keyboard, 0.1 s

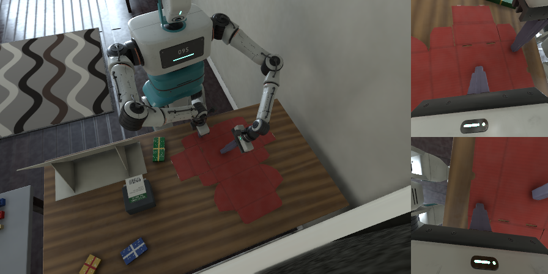R 8 1026 646, 4 99 14, 43 11 -90, 0. L 128 1021 546, -55 83 -3, -37 -21 91, 0. Base. Camera 1042, 3 85 52, 100 -3 0

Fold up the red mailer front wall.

R> s1 q3 L> d4 w6 q3
